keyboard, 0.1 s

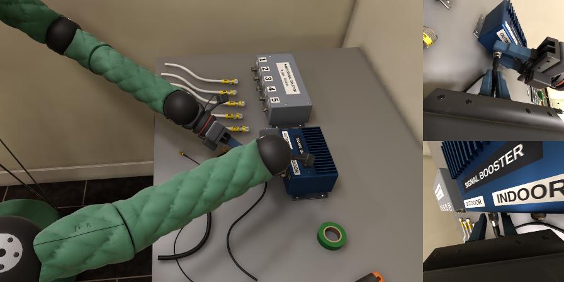R 157 743 631, 16 72 67, 7 67 -74, 31. L 96 747 626, 83 45 -34, 7 -67 -74, 9. Camera 1637, 0 75 67, 100 0 0

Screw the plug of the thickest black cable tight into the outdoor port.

R> w1 k10 l1 L> a1 x2
